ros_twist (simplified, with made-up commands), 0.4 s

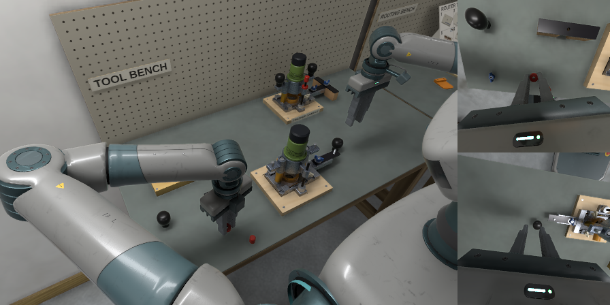R 497 -418 147, 0 0 -100, 0 100 0, 31. L 406 108 52, 0 0 -100, 26 -97 0, 22. Base. Camera 38 309 761, 61 -34 -71, -49 -87 0

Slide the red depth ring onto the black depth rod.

right_twist: {linear: {x: 0.000, y: -0.001, z: -0.001}, angular: {x: 0.00, y: 0.00, z: 0.00}}
right_gripper: {position: 0.031}
left_twist: {linear: {x: 0.008, y: -0.194, z: 0.144}, angular: {x: 0.00, y: 0.00, z: 0.00}}
left_gripper: {position: 0.000}
cmd_vel: {linear: {x: 0.000, y: 0.000}, angular: {z: 0.000}}
